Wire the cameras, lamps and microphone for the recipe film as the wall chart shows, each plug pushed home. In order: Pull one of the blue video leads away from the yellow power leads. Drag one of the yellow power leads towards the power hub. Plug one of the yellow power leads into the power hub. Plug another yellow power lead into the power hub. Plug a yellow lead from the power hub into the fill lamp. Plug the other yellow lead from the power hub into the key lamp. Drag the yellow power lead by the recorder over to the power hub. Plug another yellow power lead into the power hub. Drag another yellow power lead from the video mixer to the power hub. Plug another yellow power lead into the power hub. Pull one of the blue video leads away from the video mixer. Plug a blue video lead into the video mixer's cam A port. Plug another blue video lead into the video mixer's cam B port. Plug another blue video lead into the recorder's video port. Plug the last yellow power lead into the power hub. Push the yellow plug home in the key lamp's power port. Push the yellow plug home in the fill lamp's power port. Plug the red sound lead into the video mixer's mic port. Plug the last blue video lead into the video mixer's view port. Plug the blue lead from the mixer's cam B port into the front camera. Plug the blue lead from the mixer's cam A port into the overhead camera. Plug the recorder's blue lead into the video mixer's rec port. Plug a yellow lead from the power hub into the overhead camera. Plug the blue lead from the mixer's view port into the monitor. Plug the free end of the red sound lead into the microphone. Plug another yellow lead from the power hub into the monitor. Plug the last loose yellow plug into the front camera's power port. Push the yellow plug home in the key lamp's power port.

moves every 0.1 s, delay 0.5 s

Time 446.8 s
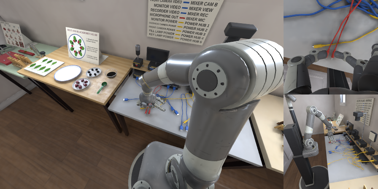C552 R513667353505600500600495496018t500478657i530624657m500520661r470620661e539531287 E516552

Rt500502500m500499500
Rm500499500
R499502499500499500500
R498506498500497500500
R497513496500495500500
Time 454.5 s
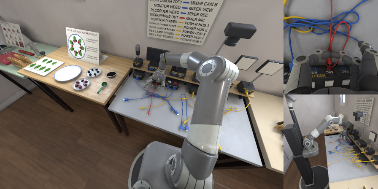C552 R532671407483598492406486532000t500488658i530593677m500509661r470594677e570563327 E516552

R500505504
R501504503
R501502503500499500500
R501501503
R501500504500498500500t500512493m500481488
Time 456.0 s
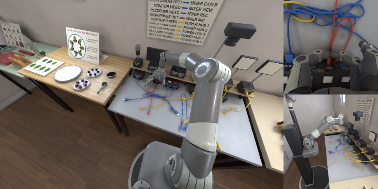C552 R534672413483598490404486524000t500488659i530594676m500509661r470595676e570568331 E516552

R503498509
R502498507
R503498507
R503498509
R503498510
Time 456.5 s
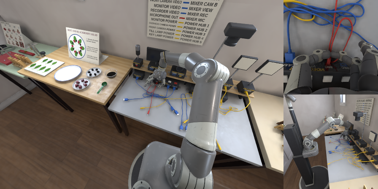C552 R534672414483598490404486524000t500488659i530594676m500508661r470595676e570569332 E516552

R504498511
R505498512
hold
hold
R504498510
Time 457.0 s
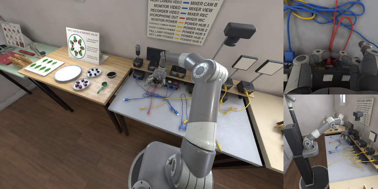C552 R535672415483598489404486524000t500488659i530594676m500508661r470595676e569570333 E516552

R503498508
R501499504
R499499501
R498499499
R498499498
R498499498
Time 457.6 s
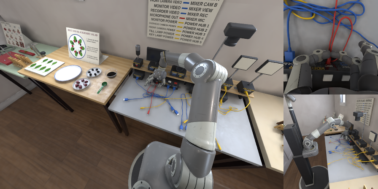C552 R535672415483598489404486524000t500488659i530594676m500508661r470595676e569570333 E516552

hold
hold
R498499501
R499499503
R500499505
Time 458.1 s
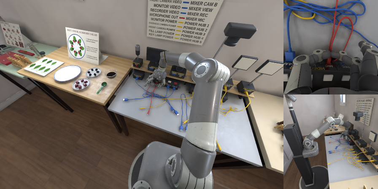C552 R534672414484598490404486523000t500488659i530594676m500508661r470595676e569569331 E516552

R501499505
R500499503
R499499501m500467472
R498499500t500516488i500508496m500475480r500508496
Rt500503495i500517491m500493492r500517491
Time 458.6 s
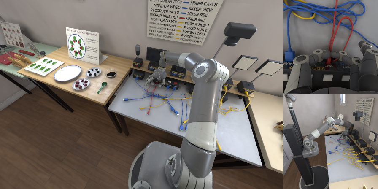C552 R534672414483598490404486524000t500488659i530594676m500508661r470595676e569569332 E516552

Rt500494499i500525484m500506498r500523487
Rt500493499i500518489m500509499r500518489
Rt500493500i500514490m500510501r500515488
Ri500508493m500506501r500508493
Rt500498500i500505496m500502500
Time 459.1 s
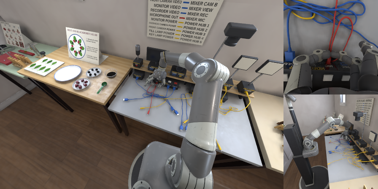C552 R534672414484598490404486524000t500488659i530598675m500508661r470598675e569569332 E516552

R500499500i500503497m500499500
R500495498t500501500m500499500r500505496
R499490495r500505496
R496485489r500503497
R493483482e504483486
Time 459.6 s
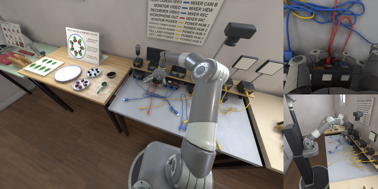C552 R534672414484598490404486523013t500481658i530622659m500517660r470620661e569569332 E516552

R492487479r500501499
R493494479r500503497
R494499484
R496500490
R498500496
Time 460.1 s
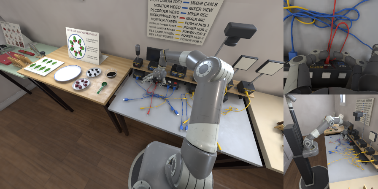C552 R533667411484598491404486523012t500481658i530624657m500517660r470624658e569565329 E516552

hold
hold
R501500501 B499500500
R501500504 B496500500
R502500507 B493500500
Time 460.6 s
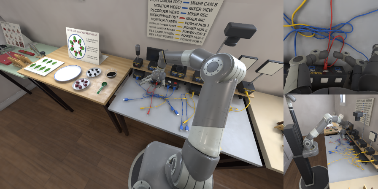C552 R529664402484598491404486523012t500481658i530624657m500517660r470622659e570558323 E516552

R503499509 B490500500
R503499510 B489500500
R502500509 B490500500
R502501507 B492500500
R502500504
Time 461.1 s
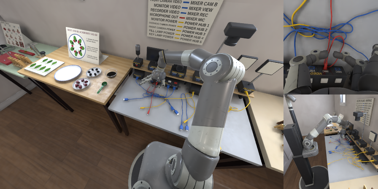C552 R530665403484598490404486523012t500481658i530624657m500517660r470622659e570559324 E516552

hold
hold
hold
hold
R500497500
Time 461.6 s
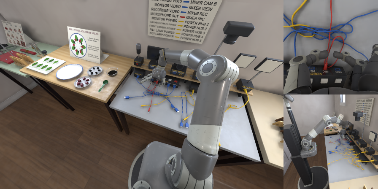C552 R531665408484598490404486523012t500481658i530624657m500517660r470622659e570562327 E516552

R500494500
R501490499500501500500
R502489497500503500500
R503492493500507500500
R506496489500513500500
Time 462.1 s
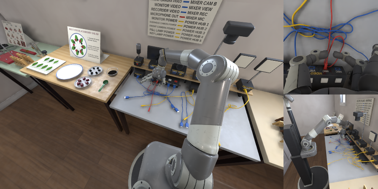C552 R531664408484598490404486523012t500481658i530624657m500517660r470622659e570562326 E516552

R510499482501521499500
R513500475501527499500
R517499468500535499500
R520499463500541498500
R521499460500544498500
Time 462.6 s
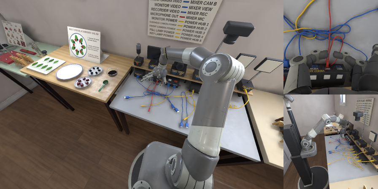C552 R532660406483598492406486531012t500481658i530625657m500517660r470622659e570559323 E516552

R521500458500547498500
R522500457499549498500
R522499457498548498500
R522500458497548498500
R522500459497548498500
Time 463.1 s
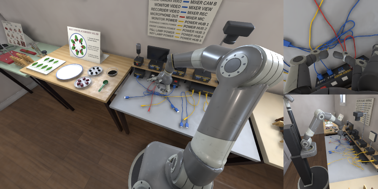C552 R541660390485599504443488581012t500481658i530625657m500517660r470622659e569543306 E516552

R522500459497548498500
R522500458497548499500
R522500459497548500500
R522500460496547500500
R521500461496545500500
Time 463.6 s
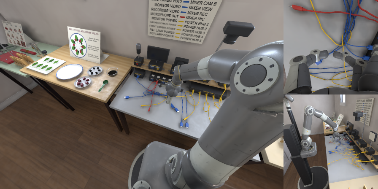C552 R554660366496599512533490594012t500481658i530625657m500517660r470622659e557530283 E516552

R520500464497542500500
R517500470497535500500
R513500476497528501500
R510500483498521501500
R507500488498514500500
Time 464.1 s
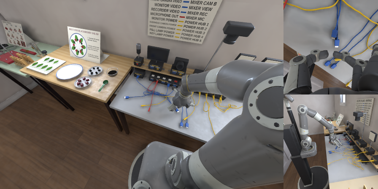C552 R566660343505600506595494530012t500481658i530625657m500517660r470622659e551526267 E516552

R504500494499507500500
R502500498499503500500
hold
hold
hold
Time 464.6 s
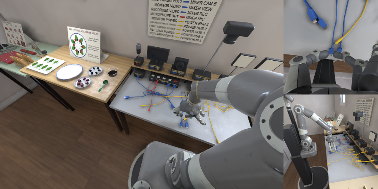C552 R574660329505600500596495474012t500481658i530625657m500517660r470622659e548525259 E516552

R500502500
R501506500
R501513499
R501518499
R501522499
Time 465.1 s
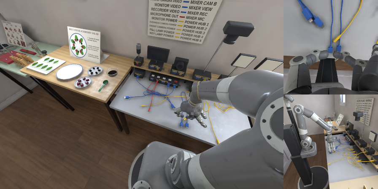C552 R575660328505600498595495469012t500481658i530625657m500517660r470622659e548525259 E516552

R501523499
R500523500
R500520500
R500514499
R500507499
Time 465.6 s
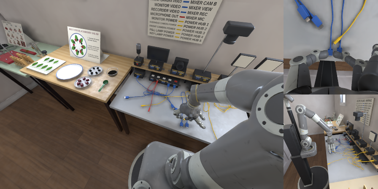C552 R575667328505600498595495469012t500481658i530625657m500517660r470622659e551526263 E516552

R500503500
R500501500
hold
Rt500504500m500496500r500502498
hold
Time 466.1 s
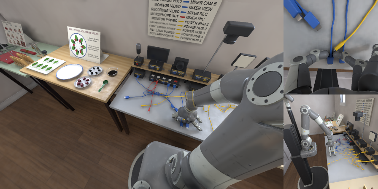C552 R575677327505600498595495469012t500481658i530625657m500516660r470622659e556528274 E516552

Rt500504500m500496500
Rt500504500m500495500r500503497
Rt500504500
Rm500495500
Rt500504500m500495500
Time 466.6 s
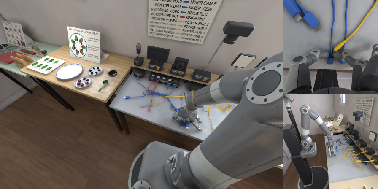C552 R575677328505600498595495469009t500483658i530625657m500515660r470622660e556528274 E516552

Rt500502498i500498502m500495497r500503498
Rt500503498i500496504m500495497r500502498
R500497500i500495504m500494497r500501499
R500492500i500495504r500498501
R500486500r500496503
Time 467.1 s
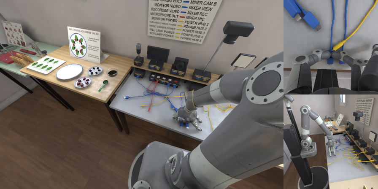C552 R575677328505600498595495469000t500487658i530625657m500511660r470621661e556528274 E516552

R500483500
R500485500
R500490500500500500500
R500495500
hold
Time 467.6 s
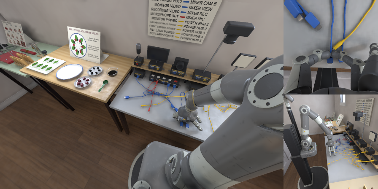C552 R575675327505600498595495469000t500488658i530619661m500510660r470621660e555527272 E516552

hold
R500492500
R500482500
R500471500
R500464501500499500500
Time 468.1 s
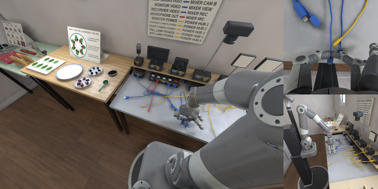C552 R575669327505600499595495469000t500488658i530619662m500510660r470619662e552526266 E516552

R499468504500496500500
R498476507499493500500
R496488512498488501500
R494497516499482501500
R492500522499476500500
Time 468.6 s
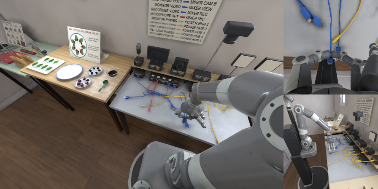C552 R575657328505600499595495470000t500488658i530619662m500510660r470618662e547525256 E516552

R491500526499472500500
R489500531499467500500
R488500535499463500500
R487500536500461500500
R487500537500460500500
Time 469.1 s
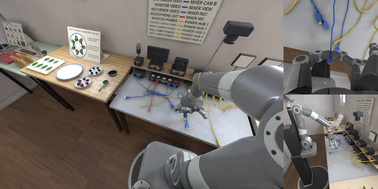C552 R573651334505600499600495493000t500488658i530619662m500510660r470618662e547525256 E516552

R487500537500459499500
R487500537500459499500e511507526
R487499537500459499500
R488499537500460499500
R486500537500460499500
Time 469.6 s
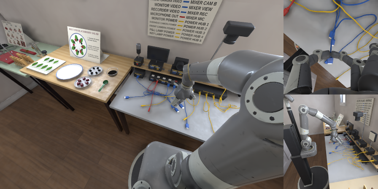C552 R566651352505600500581495559000t500488658i530619662m500510660r470618662e551526269 E516552

R486500538501459499500
R488500537501459499500
R488500537501460499500
R487500536501461499500
R488500534501462500500
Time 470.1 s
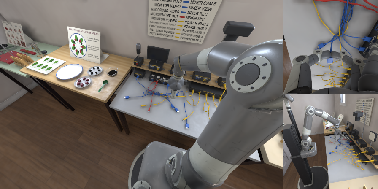C552 R559651373506600503514496599000t500488658i530619662m500510660r470618662e556531285 E516552

R490500531502465500500
R491500528502470499500
R492500522501476499500
R494503517501481500500
R496514512501487500500
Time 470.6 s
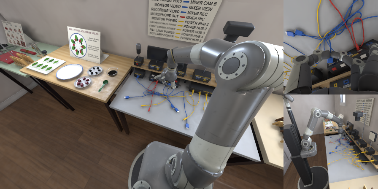C552 R551651396503600508434496575000t500488658i530619662m500509660r470618662e563540302 E516552

R498526507501493500500
R498536504501497500500
R500539501501499500500t500504498i500498501m500494497r500499501
R500532500i500498502m500494496r500498502
R500522500i500498502m500493496r500497502
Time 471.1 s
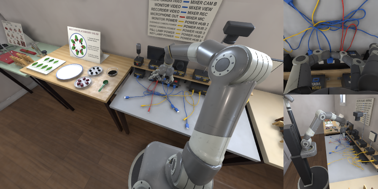C552 R547652407500600510409496542000t500488658i530619662m500509660r470618662e566545310 E516552

R500510499t500505497i500498502m500492495r500497502
R500503499i500497502m500491495
Rt500506497r500499501
Ri500498501m500490494r500499501
Rt500507496m500489493r500498502
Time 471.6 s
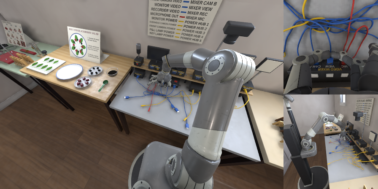C552 R546670409500600510407496538000t500488658i530617663m500509660r470618663e568552318 E516552

Ri500498501m500488493
Rt500508496r500498501
R501499501500499501500t500508495i500498501m500487492
R501499501501499502500i500499501m500486492r500499501
R502500502502500505500t500509495i500499501m500485491r500498501
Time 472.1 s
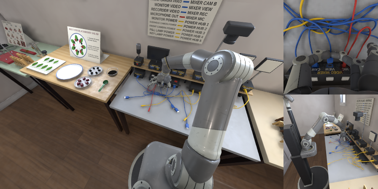C552 R546672408500599510407496538000t500488658i530614665m500509660r470615665e568553319 E516552

R502500502503500507500t500509494i500498502
R503500503504499507500t500510494m500484490r500498501
R503500503504499507500i500498502m500483490r500499501
R503500503503499505500t500511493i500498501m500482489r500498501
R502500503502500503500i500498501m500482488
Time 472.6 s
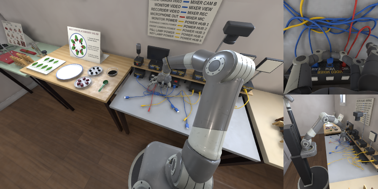C552 R547672409497599511407493537000t500488658i530612667m500509660r470613666e569553318 E516552

R501502504t500512493m500481488r500498501
R501503504500500501500t500512492i500499501m500480487r500499501
R501503504t500513492i500498501r500498501
R501502503m500479486
R501501503t500514491i500498501m500478485r500498501
